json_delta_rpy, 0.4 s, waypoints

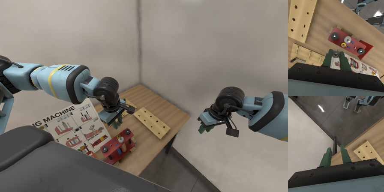R 464 -179 181, 1 1 -100, -51 86 1, 28. L 348 231 207, 0 0 -100, -97 23 0, 24. Base. Camera 135 26 616, 72 24 -65, 31 -95 0

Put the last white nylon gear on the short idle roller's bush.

{"right": {"position": {"x": 0.0, "y": -0.1, "z": -0.3}}, "left": {"position": {"x": -31.5, "y": -7.1, "z": -17.8}, "rotation": {"roll": -0.2, "pitch": 0.3, "yaw": -13.4}, "grip": 0.12}, "base": {"forward": 0.1, "left": 0.0, "turn_left": 0.0}}
